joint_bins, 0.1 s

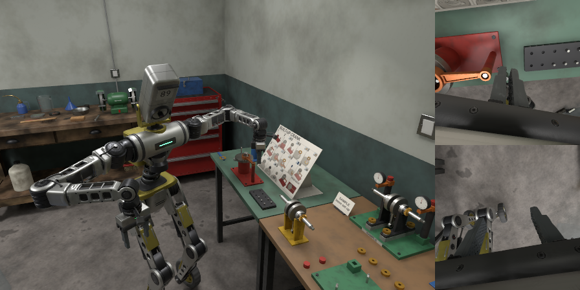R joints 62 80 -62 127 -93 93 -134, 330 -321 132, 0 0 -100, 0 -100 0, 70. L joints 77 97 -74 114 -87 91 60, 315 453 161, 1 0 -100, 67 -74 1, 6. Torso joints 377. Base. Camera 1132 -723 850, -64 67 -39, 73 69 -2

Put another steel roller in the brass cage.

128 128 128 128 128 128 128 162 140 142 122 130 131 134 116 13 128 128 128 128
